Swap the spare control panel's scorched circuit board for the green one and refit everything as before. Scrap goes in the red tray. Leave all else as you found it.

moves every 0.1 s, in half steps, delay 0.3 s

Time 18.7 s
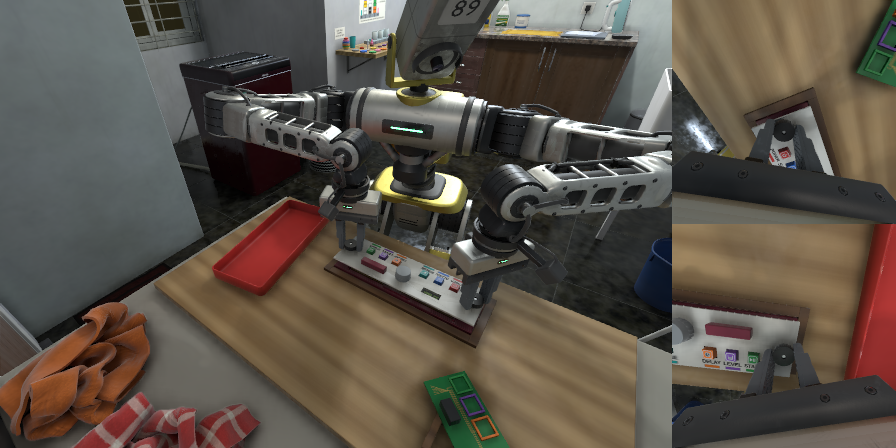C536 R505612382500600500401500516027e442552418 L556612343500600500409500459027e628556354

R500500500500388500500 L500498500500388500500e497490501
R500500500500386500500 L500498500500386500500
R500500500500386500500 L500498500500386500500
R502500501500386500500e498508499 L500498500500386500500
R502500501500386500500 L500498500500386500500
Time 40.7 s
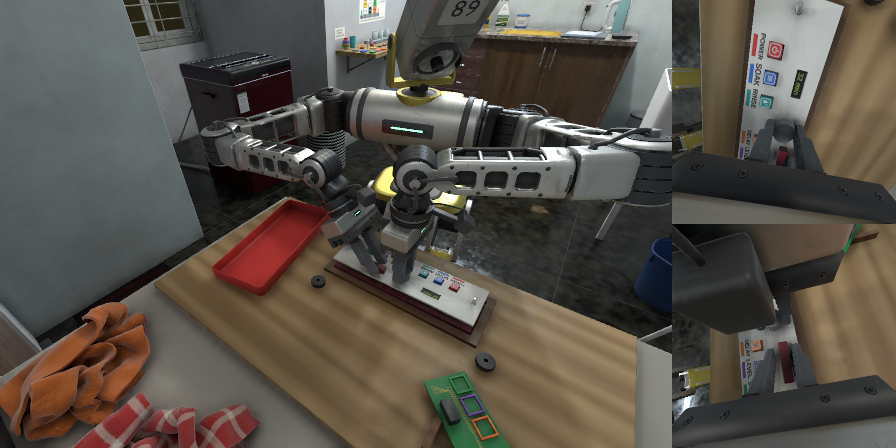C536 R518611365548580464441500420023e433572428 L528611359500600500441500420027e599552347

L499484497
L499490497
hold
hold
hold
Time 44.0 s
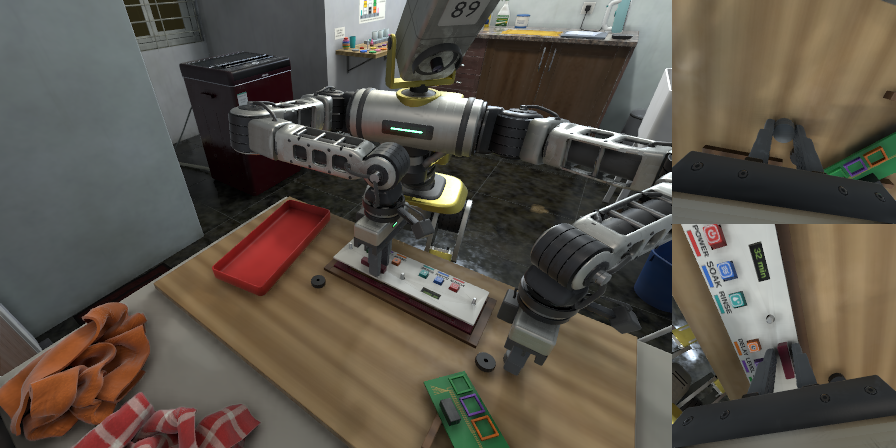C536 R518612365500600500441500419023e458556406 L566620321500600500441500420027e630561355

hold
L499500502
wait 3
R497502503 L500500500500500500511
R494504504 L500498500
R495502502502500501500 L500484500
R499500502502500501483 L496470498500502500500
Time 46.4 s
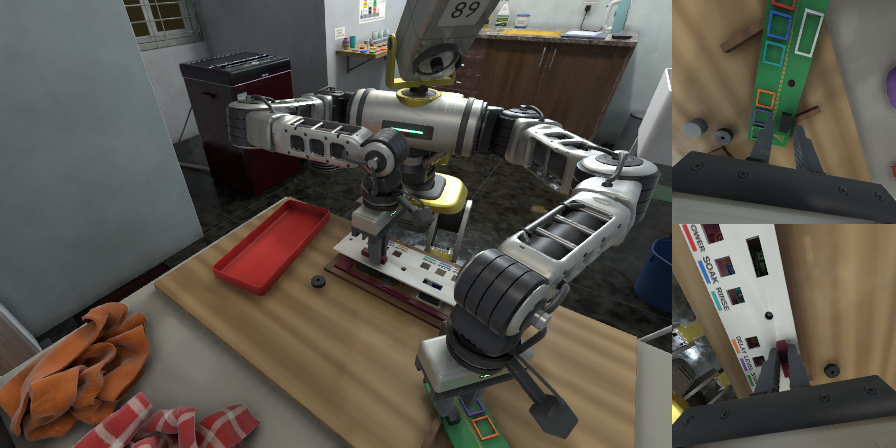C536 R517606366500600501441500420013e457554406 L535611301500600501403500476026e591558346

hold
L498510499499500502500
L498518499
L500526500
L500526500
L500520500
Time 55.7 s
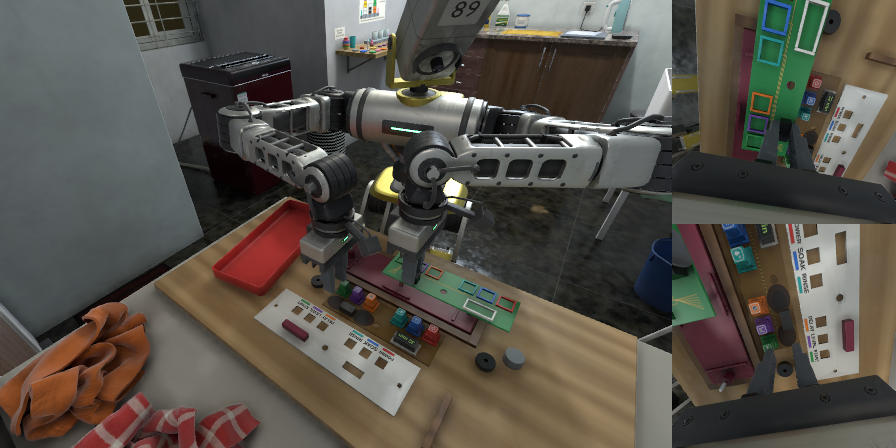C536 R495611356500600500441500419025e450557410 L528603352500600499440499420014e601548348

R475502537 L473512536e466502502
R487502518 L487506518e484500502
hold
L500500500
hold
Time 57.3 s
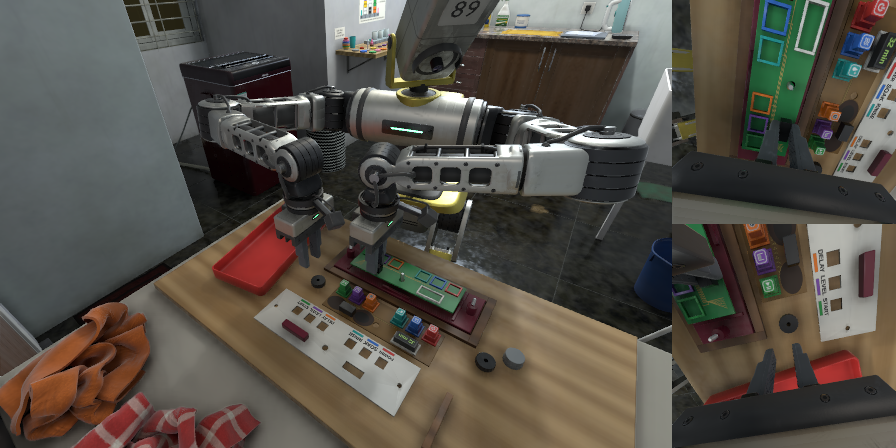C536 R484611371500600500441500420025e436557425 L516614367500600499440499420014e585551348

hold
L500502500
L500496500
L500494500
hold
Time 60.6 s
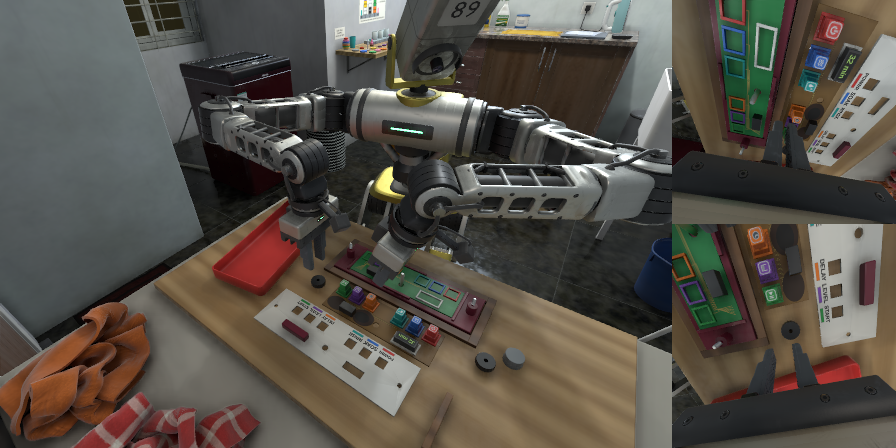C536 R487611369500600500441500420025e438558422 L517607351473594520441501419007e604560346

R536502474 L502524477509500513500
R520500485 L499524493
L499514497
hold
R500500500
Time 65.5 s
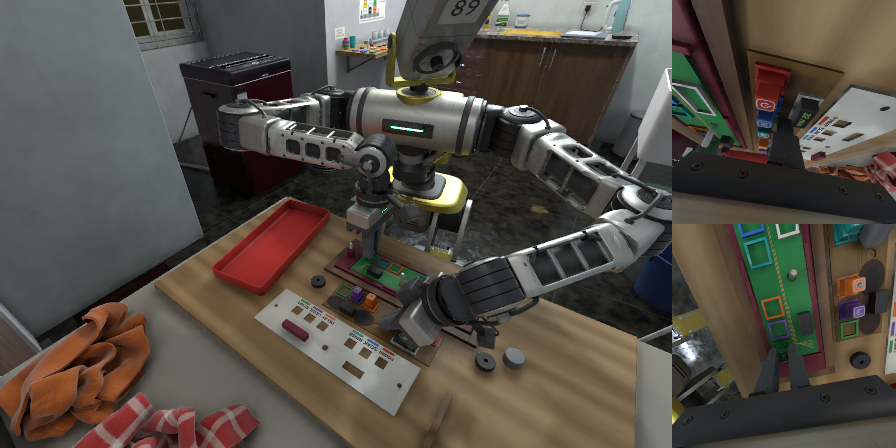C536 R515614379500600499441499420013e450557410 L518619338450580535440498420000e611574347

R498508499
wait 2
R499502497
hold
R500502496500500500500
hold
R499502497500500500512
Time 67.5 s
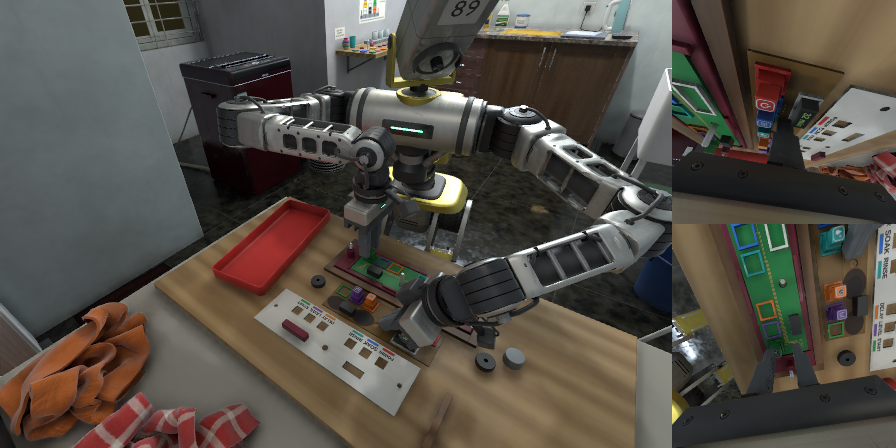C536 R513609374500600500441500419025e451555410 L517619338450579535440498420000e611574347

R480522443
R489530462500500500500
R496534480e507510494
R499530493
R499518497
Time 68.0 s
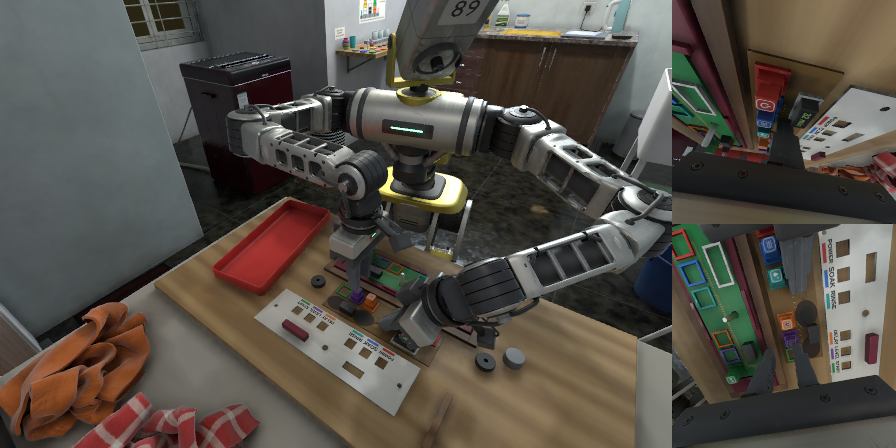C536 R507612356500600500441500419025e456559406 L517619338450579535440498420000e611574347

hold
hold
R499502497501500498483
hold
hold
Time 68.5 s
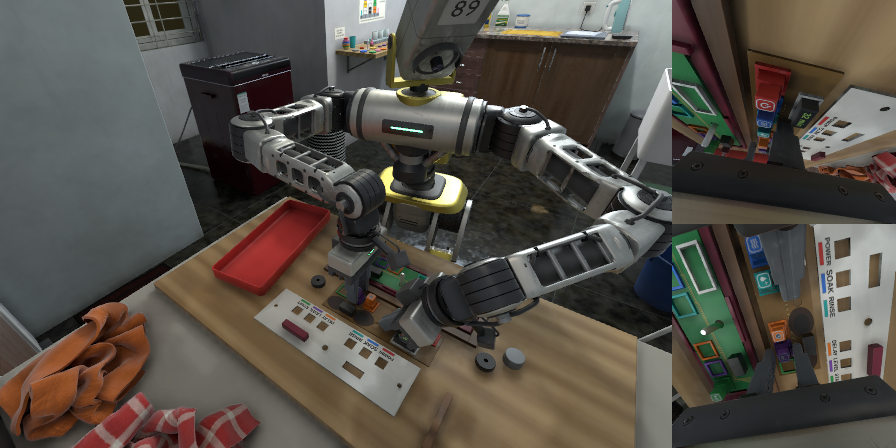C536 R507617354500600500441500419025e457561405 L517619338450579535440498420000e611574347

hold
R499502497502500501494
R499494497
R499482497
R503462503
R509452513
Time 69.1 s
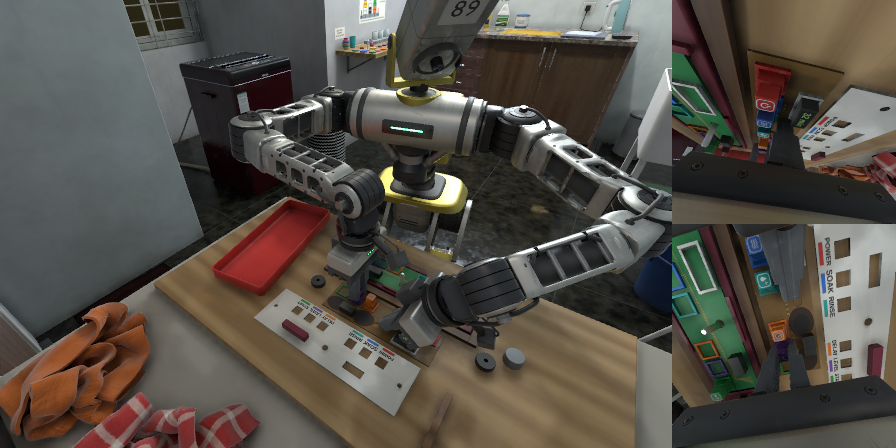C536 R507617354500600501441501419013e457561405 L517619338450579535440498420000e611574347

R525464533
R541486556500500500500
R548498568e495484506
R548502568
R538510552
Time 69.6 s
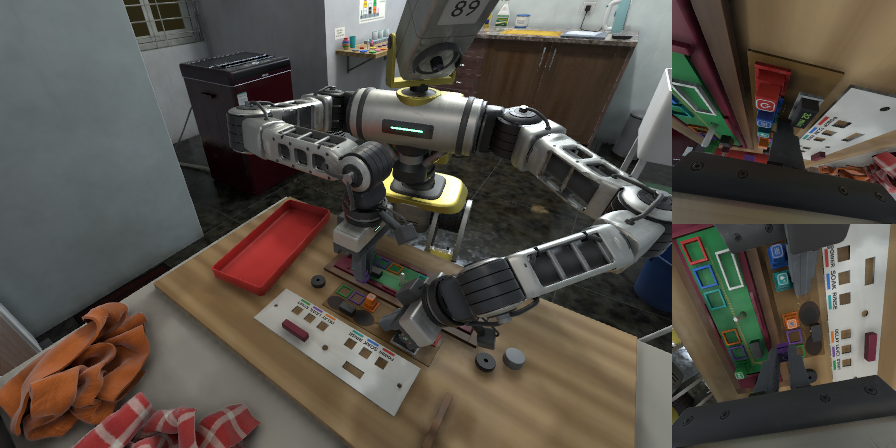C536 R511608359500600500441500419013e456556406 L517619338450579535440498420000e611574347

R526520534
R512524517
R505520504500500500500
R499514497
hold
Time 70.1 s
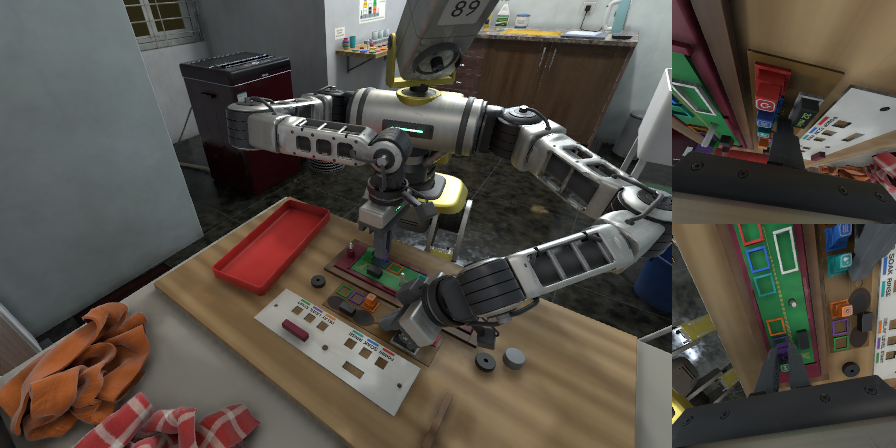C536 R521610374500600500441500419013e456555407 L517619338450579535440498420000e611574347

hold
R500502496
hold
R501504498
R501506498
R502510496
R502512495
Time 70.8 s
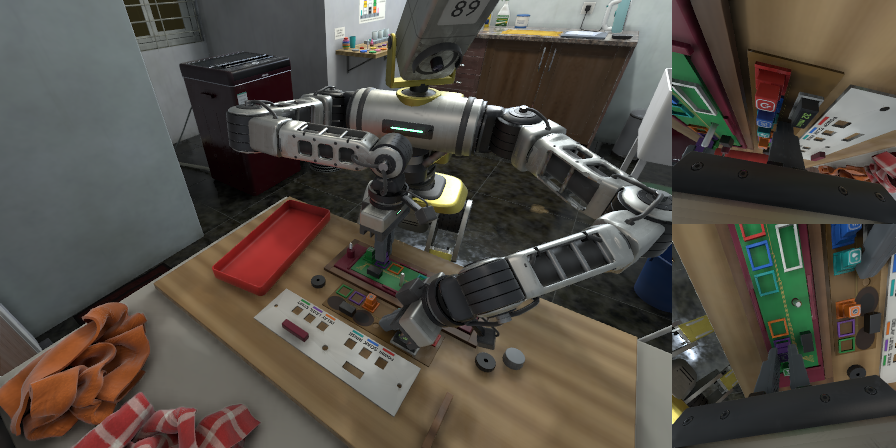C536 R521612374500600500441500419013e456556406 L517619338450579535440498420000e611574347

R501522494
R500534496
R499538497500502500500
L505538498
R499520497
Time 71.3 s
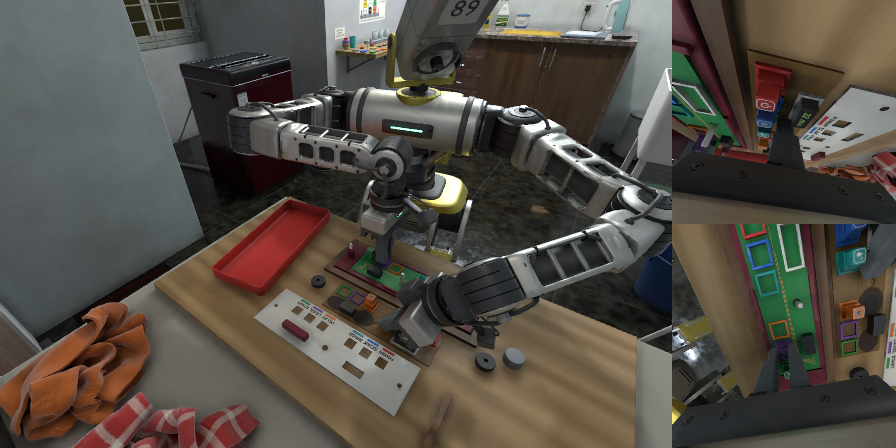C536 R521614374500600500441500419013e456557406 L517619338451580535440498420000e611574347

R500508496
R500506496
R500504496
hold
hold
R500504496500500500512
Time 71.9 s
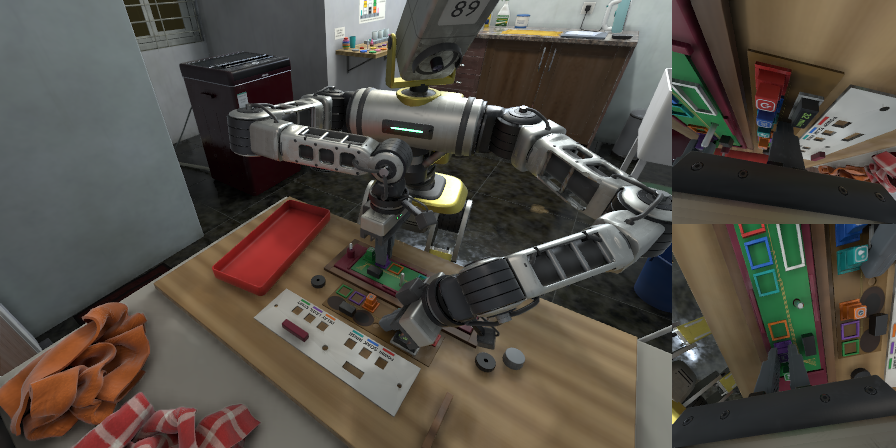C536 R521614374500600500441500419013e456558406 L517619338450579535440498420000e611574347

hold
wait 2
R499498497
R499486497
R495474491
R492474474
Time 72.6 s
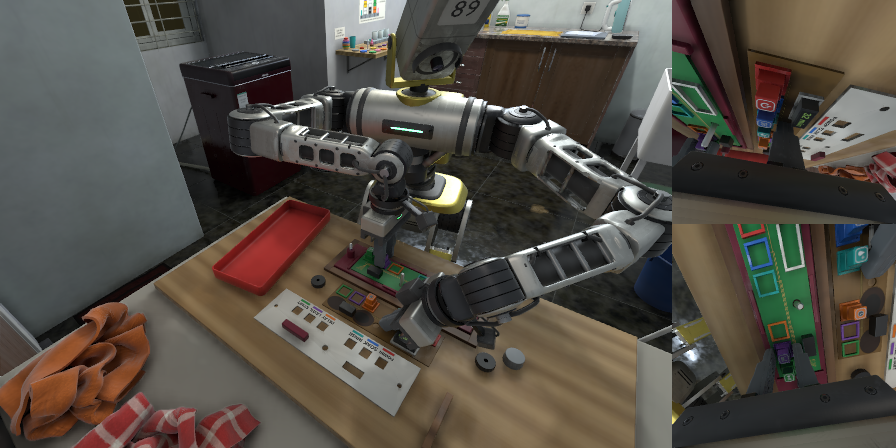C536 R521615374500600499441500419025e456558406 L517619338450579535440498420000e611574347

R485484456
R479498436e515498491
R474506422503500499500e518500490
R471510419
R474516427
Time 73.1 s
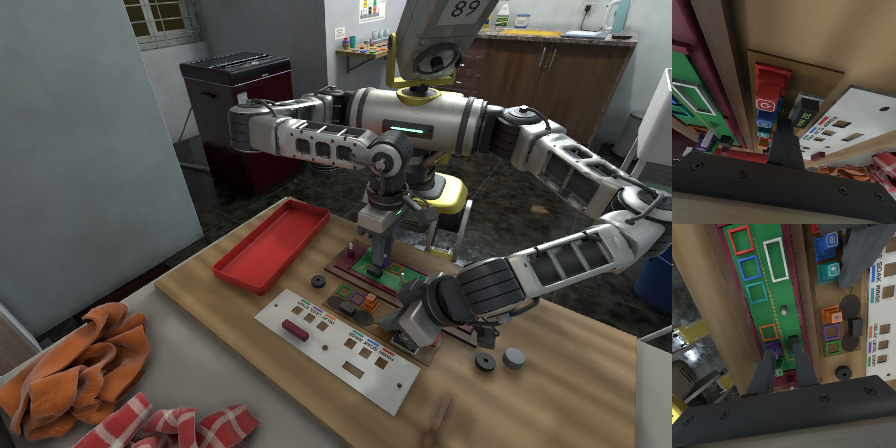C536 R519609368500600500441500419025e457556406 L517619338450579535440498420000e611574347

R482524443
R489530462
R496534480
R497532492
hold
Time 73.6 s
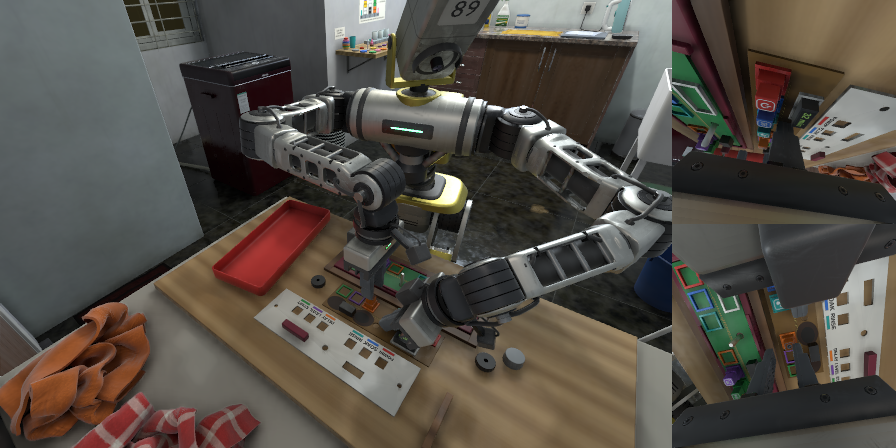C536 R513613351501600501441501419025e463558402 L517619338450579535440498420000e611574347

hold
R499502497
R499502497500500500483
hold
hold
hold
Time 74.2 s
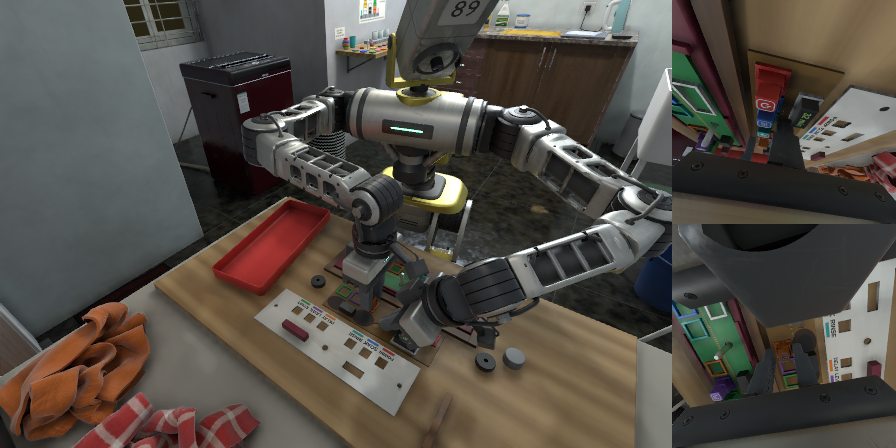C536 R513617349500600500441501419025e464561402 L517619338450579535440498420000e611574347

hold
R499504497500500500494
R499498497
R499488497
R502472501
R507456508
R517458521 L505536498
R533476543e498478504 L504530500
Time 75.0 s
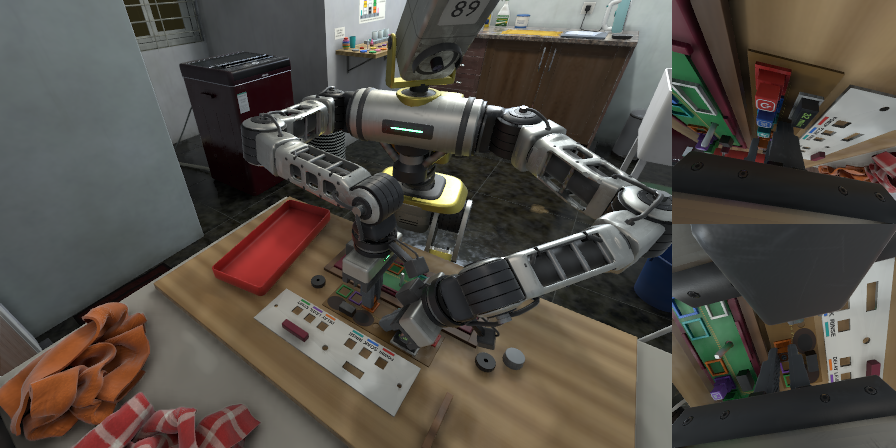C536 R513616349500600500441500419013e463561402 L517619338450579535440498420000e611574347

R546492563e496484505 L504520502
R551500571e496488505 L501510503
R546504564 L501498503
R532514545 L501484503
R521520527 L499472502
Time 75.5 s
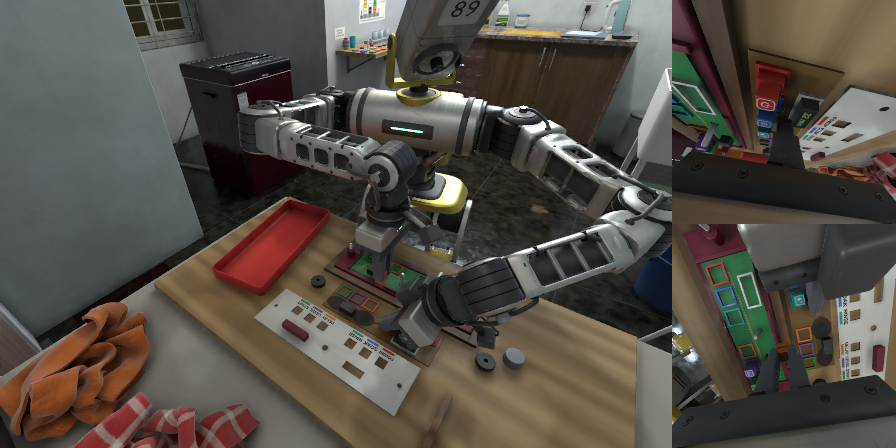C536 R519608359500600500441500419013e463555403 L517619338451580535441499420000e611574347

R509522513 L498466499
R501516503 L501470498497500497510
R500510500 L506478492492500490507
L509490489487500481509
L512498483483500475500
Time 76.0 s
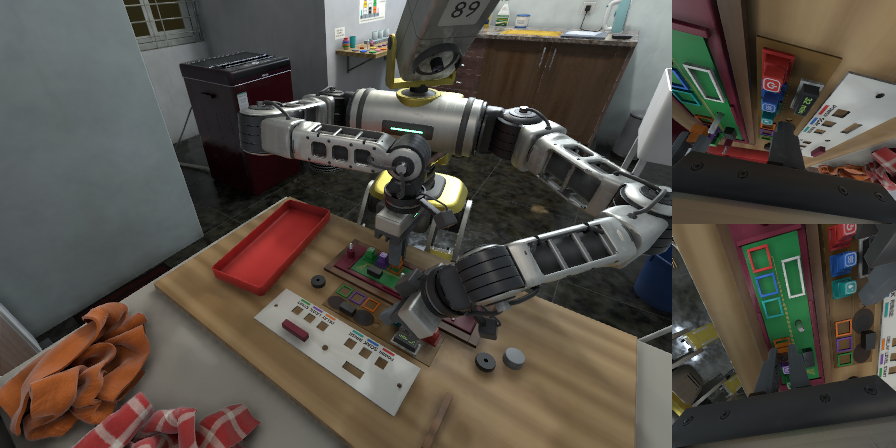C536 R527611369500600500441500420013e463556403 L518614339453581535441500420000e610572347

L515502482481500474506
L515504481479500473500e477468498
L515504481479500473505e472466498
L515502481479500473500
L515502481479500473504
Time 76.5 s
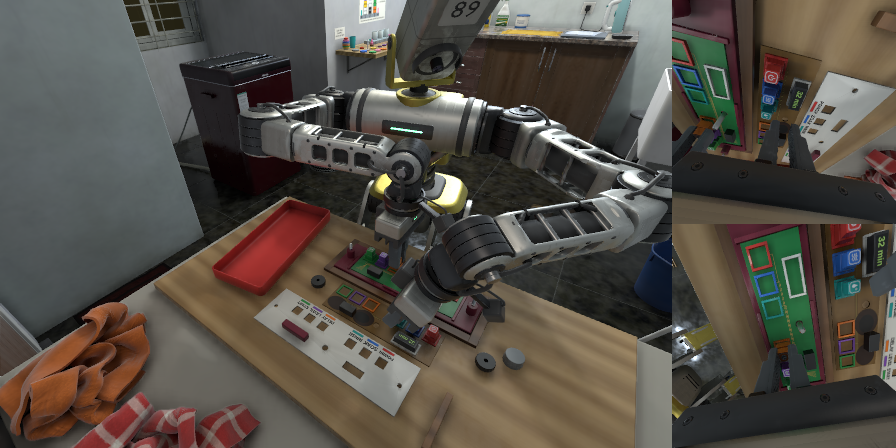C536 R527612369500600500441500419013e463556403 L520611335467591524441500420014e606565346

L515502482481500474500
L513502486484500477500
L509500491488500483500
L505500494492500490500
hold
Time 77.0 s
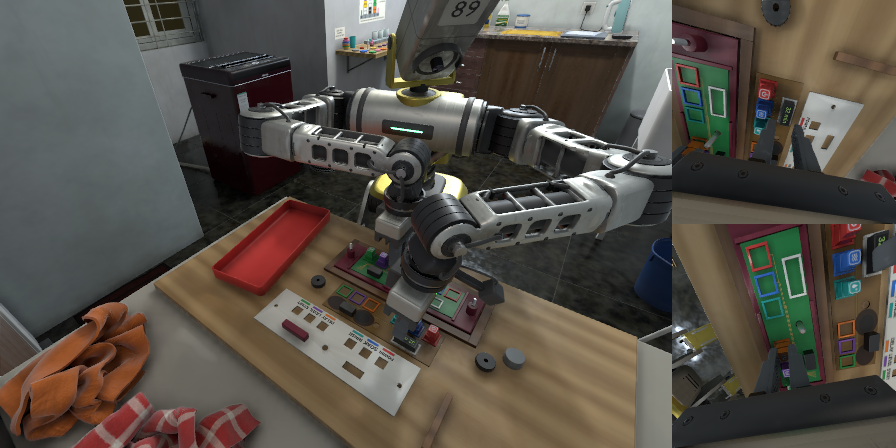C536 R527612369500600500441500419013e463556403 L524612330491599506441500420023e598558346

L500502500500500500503
hold
hold
L500500500
hold
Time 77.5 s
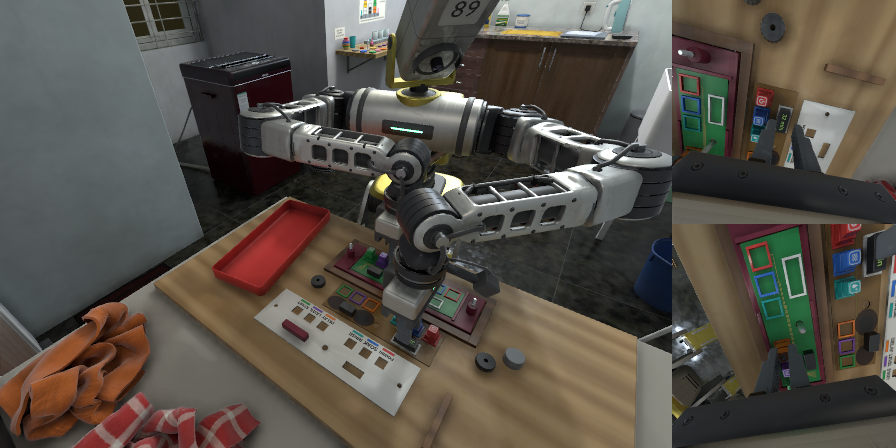C536 R527612369500600500441500419013e463556403 L525612329500600500441500419025e596556346

hold
hold
hold
R501500503
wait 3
R498500504
R498502505
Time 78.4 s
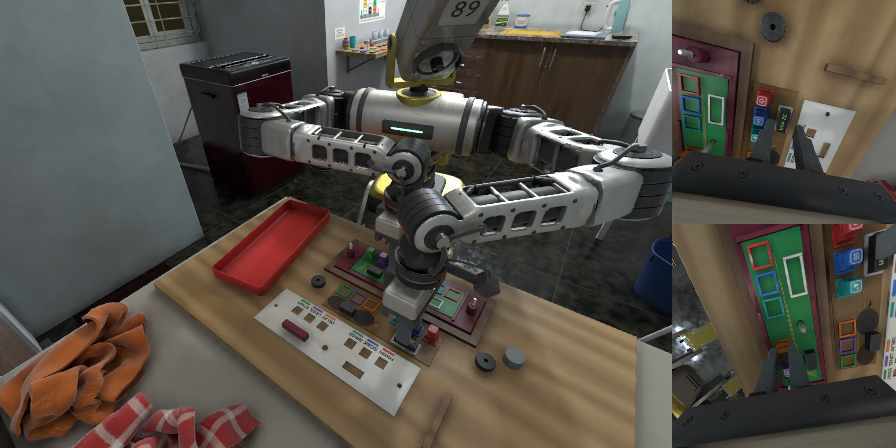C536 R527612370500600500441500419013e463556403 L525612329499600500441500419026e596556346

R501506503
R503512497
R503524499
R500532500
R499530502500498500500
hold
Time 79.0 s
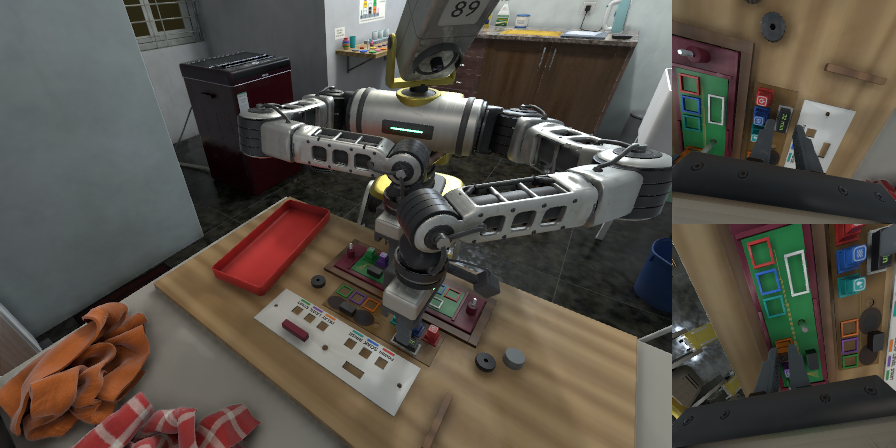C536 R527613370500600500441500419013e463557403 L525612329499600500441500419026e596556346

R500516500
R500504500
R500502500
hold
hold
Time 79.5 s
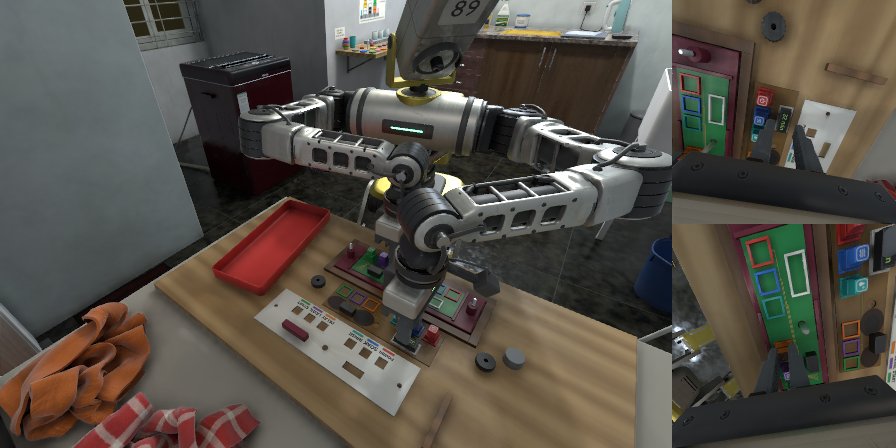C536 R527614370500600500441500419013e463557403 L525612329499600500441500419026e596556346

hold
R500502500500500500512
hold
hold
hold
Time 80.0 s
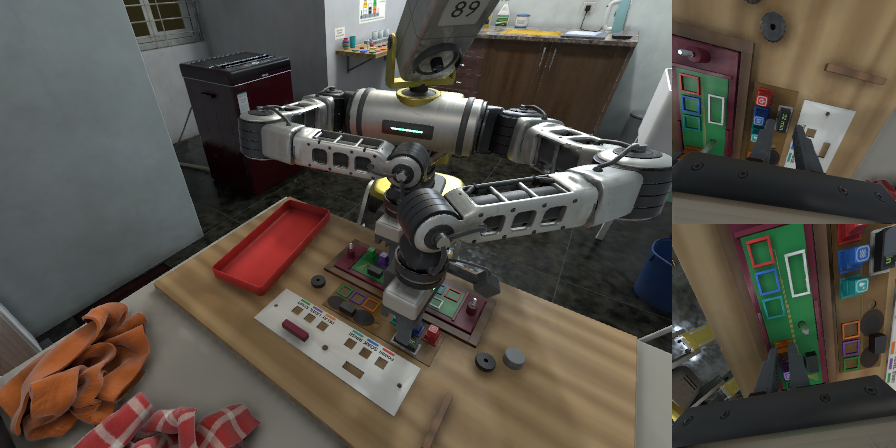C536 R527614370500600500441500419013e463558403 L525612329499600500441500419026e596556346

R500498500 L500502500
R500486500 L499516502501500498500
R498474499500500500497 L498530504
R492466488494500493500 L498536504
R486466474491500487494 L499532502
R479478460485500480500 L500520500
R475494449481500474494e454518525 L500506500498500499474
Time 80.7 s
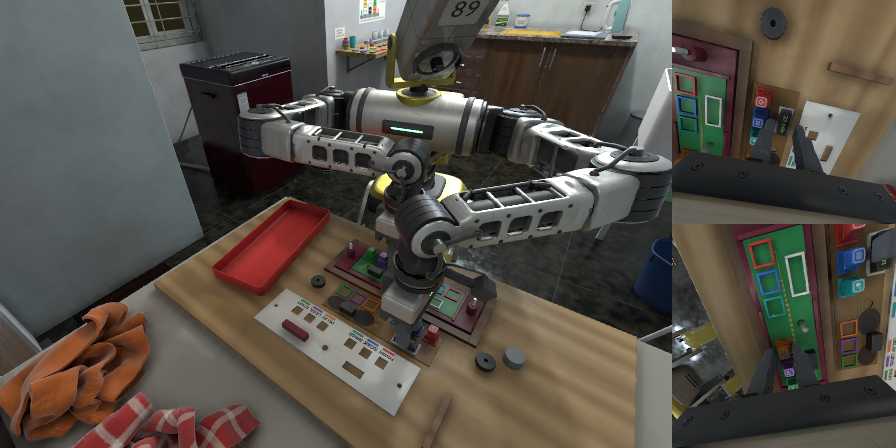C536 R527612370500600500441500419024e463556403 L525615329500600500441501419026e595558346

R472500446480500471500e449524530
R472498446479500473497 L500500500500500500500
R472498446477500472500
R472498446478500470494
R470498445480500471500
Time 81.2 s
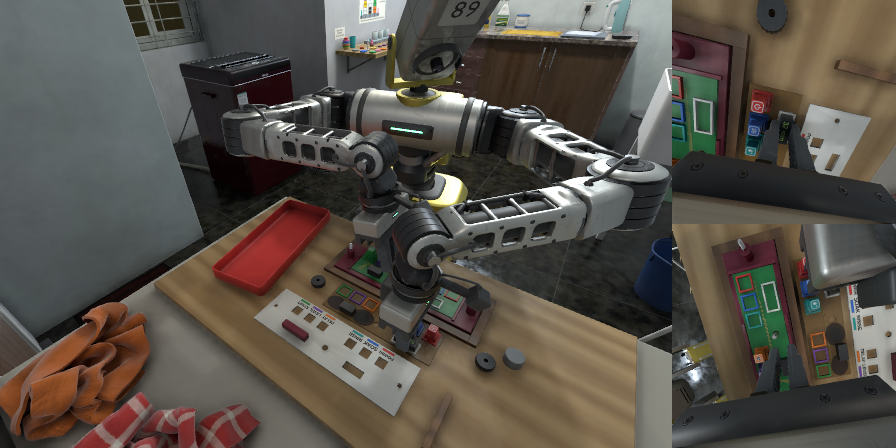C536 R522607359519597486441500419012e452559409 L525619329501600500441500420014e595560346

R473504448481502474500
R481524463485502480500
R489546480490500489500
R495554491
R499552497
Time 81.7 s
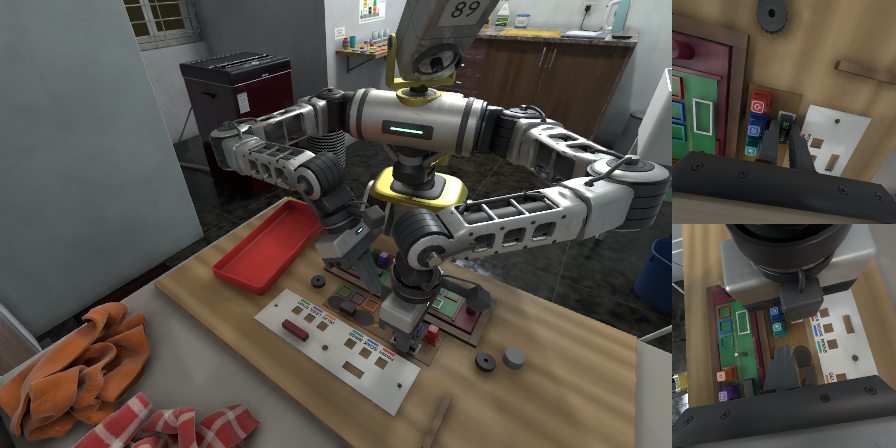C536 R514607345543585469441500419000e443570415 L525620329501600500441500419014e595560346

R500542500e498514505
R499534502 Le497490501
R496528505
R496538505
hold
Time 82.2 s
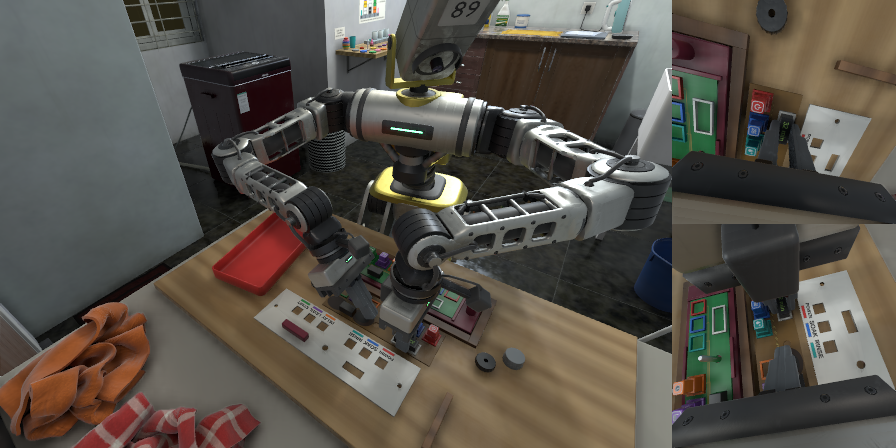C536 R513619342547581465441500419000e442578418 L525620329501600500441500419014e595560346

R496540505 L500498500
R496540505507500503500 L500490500
L500480500
L498466499
L499454502
